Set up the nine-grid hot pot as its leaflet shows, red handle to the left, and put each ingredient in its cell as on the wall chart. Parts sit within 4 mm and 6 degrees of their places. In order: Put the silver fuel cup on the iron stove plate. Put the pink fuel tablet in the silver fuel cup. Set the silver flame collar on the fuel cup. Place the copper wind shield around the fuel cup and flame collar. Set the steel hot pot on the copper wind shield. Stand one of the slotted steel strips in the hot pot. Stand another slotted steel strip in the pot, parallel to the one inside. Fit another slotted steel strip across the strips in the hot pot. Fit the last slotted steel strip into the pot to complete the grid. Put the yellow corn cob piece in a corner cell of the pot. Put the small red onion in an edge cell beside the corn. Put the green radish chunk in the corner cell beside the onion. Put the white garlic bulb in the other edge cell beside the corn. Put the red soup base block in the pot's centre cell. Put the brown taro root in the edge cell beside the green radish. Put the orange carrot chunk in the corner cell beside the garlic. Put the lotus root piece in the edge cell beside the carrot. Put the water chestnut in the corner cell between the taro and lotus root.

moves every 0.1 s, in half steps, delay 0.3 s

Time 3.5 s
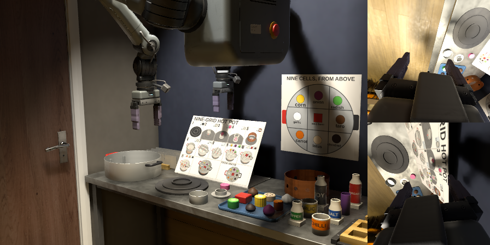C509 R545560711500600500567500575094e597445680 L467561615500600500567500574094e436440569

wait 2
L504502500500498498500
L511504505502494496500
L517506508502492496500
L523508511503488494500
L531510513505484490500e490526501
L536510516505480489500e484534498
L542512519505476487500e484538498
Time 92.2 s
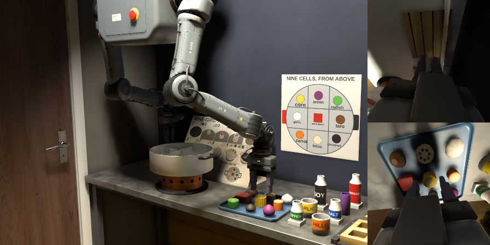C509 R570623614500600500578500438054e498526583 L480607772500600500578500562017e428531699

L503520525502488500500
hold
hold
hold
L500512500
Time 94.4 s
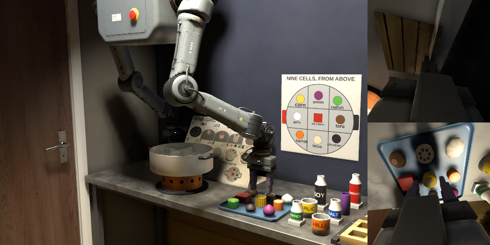C509 R570623614500600500578500438054e498526583 L483625784500600500564500577001e440524719

L498446498
L490426485500506500500
L477416467500514500500
L471412455500518500500
L467414448500522500500
L463428438498526500500
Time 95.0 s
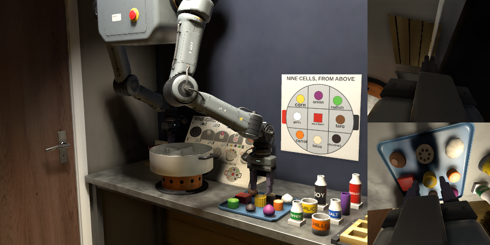C509 R571623614500600500578500438054e498526583 L482615783500600500566500576001e436528712

L458446423498530500500
L457454413500532500500
L462456407500534502500
L466456404498534502500
L472460402498536500500e480484409
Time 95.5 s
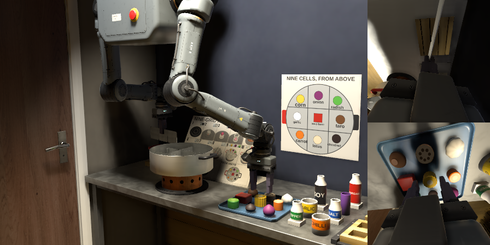C509 R570623614500600500578500438054e498526583 L471593764501600501582499557001e425532690

L479472397498536500500e471478414
L487484394500536500500e452472426
L498492391500538500500
L506496390498538500500
L520498392498538500500
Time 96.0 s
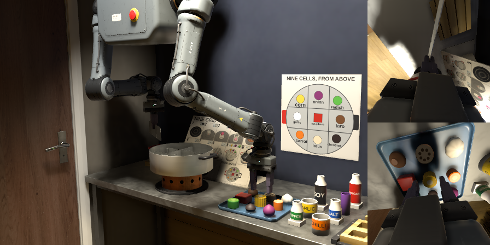C509 R570623614500600500578500438054e498526583 L463583737500600500596500527001e416528665

L532498393498538500500
L541500398498538500500
L551500401498538500500
L561498404498538500500
L566498409500538500500
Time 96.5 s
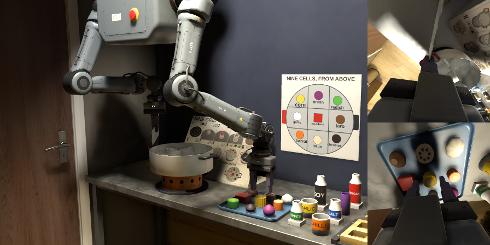C509 R570623614500600500578500438054e498526583 L468581708500600500600500491001e395521660

L572500415500538500500e554528536
L577500420498538500500
L585498423498538500500
L584498431498538500500
L570502447498530500500
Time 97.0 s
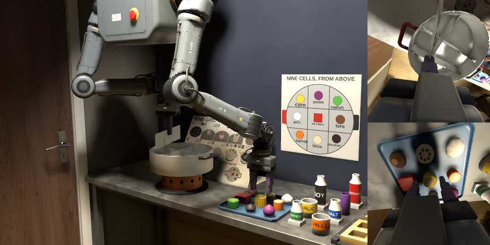C509 R570623614500600500578500438054e498526583 L485581683500600501590501457001e396526677

L552506461500522500500
L526504479500512500500
hold
hold
L500500502
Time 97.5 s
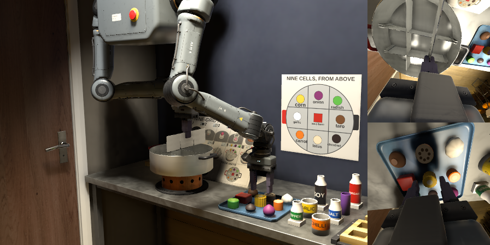C509 R570623614500600500578500438054e498526583 L504582668500600501574501433001e417531679

L502504502
L502522500
L500540500
L498554502
L500558500
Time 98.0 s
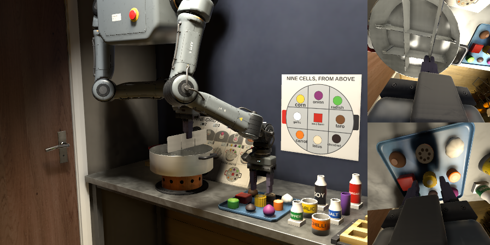C509 R570623614500600500578500438054e498526583 L504583668500600500574500433001e418531679

L500560500
L500558500
L500548500
L500534500
L500518500
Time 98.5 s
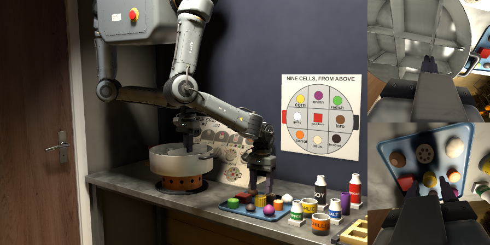C509 R570623614500600500578500438054e498526583 L504597668500600500574500433001e421532690

hold
hold
L500500500500500500516
hold
hold
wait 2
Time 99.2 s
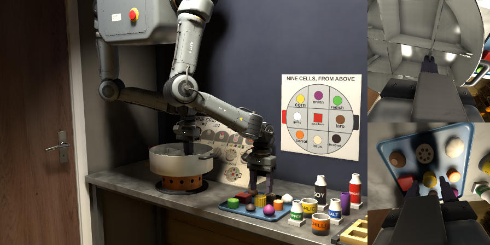C509 R570623614500600500578500438054e498526583 L504605668500600500574500433001e423531695

hold
hold
hold
R500512498 L500478498
R498524496 L500454498
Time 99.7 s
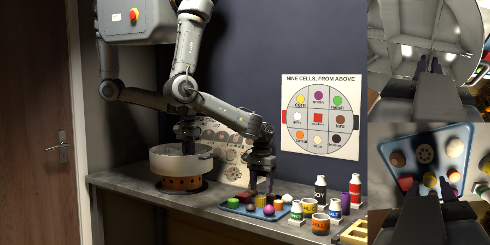C509 R570623614500600500578500438054e498526583 L504605668500600500574500433017e423531695

R498526496 L498432500
R500522498500500500483 L493420505500500500540
R500514498 L478432518500500500540e468496442
L460454534500500500540
L444480548500500500540
